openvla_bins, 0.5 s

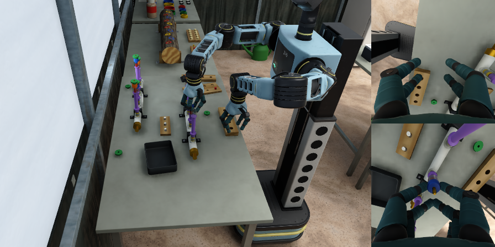R 35 -66 1313, 0 77 64, 82 -37 44, 16, tips 19 -15 128, 19 17 129, -19 5 127, -19 -5 126. L 208 12 1288, -2 80 61, -94 19 -28, 46, tips 18 31 131, 19 -31 131, -19 -31 131, -19 31 131. Base. Camera 904, 2 -79 -61

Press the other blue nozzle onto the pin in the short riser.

127 116 119 128 128 128 2 128 129 127 128 128 127 128 128 128 128 128 128 128 128 128 128 128 128 104 128 128 128 128 128 128 128 128 128 128 128 128 128 128 128
